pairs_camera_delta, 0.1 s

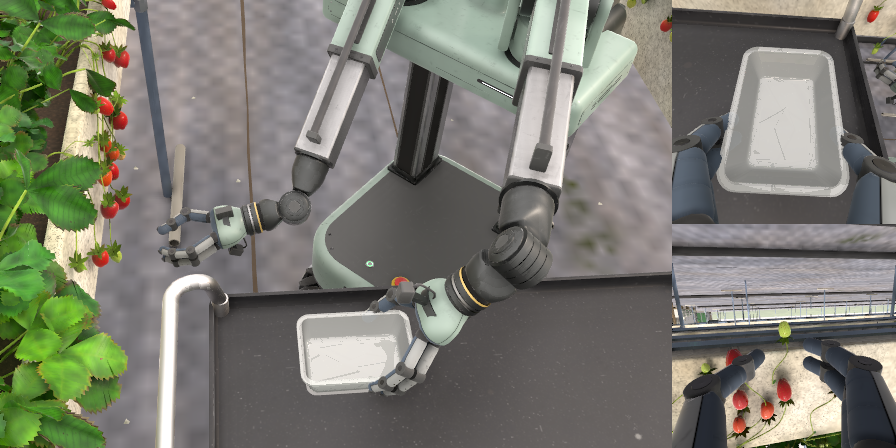R -314 32 1436, -96 25 -8, 24 73 -64, 42, tips 0 -30 145, 12 29 146, -12 29 146. L 57 173 1061, -68 54 49, -11 -74 66, 99, tips 0 60 146, 12 -57 147, -12 -55 147. Camera 1786, 6 -67 -74

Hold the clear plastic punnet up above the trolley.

R: position x=-4 y=+1 z=+0 grip=+1 thumb thumb_x=+0 thumb_y=+0 thumb_z=+0 index index_x=+0 index_y=-1 index_z=+0 middle middle_x=+0 middle_y=-1 middle_z=+0 | L: position x=+0 y=-3 z=-4 grip=-16 thumb thumb_x=+0 thumb_y=-4 thumb_z=+0 index index_x=+0 index_y=+3 index_z=+0 middle middle_x=+0 middle_y=+4 middle_z=+0
